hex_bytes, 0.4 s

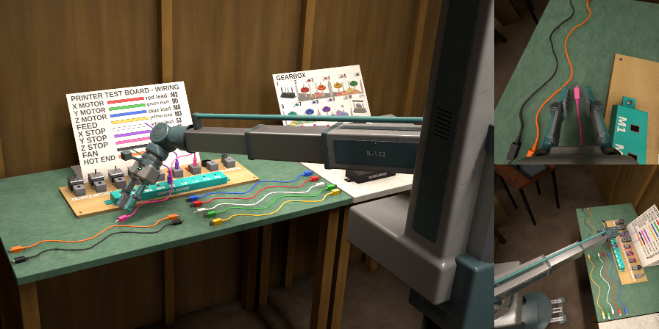R -318 841 1617, -46 74 -49, -73 0 69, 24. Base. Camera 1691, 2 40 92, 100 -4 0

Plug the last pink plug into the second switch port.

76A8018AA800800800BF7800800800
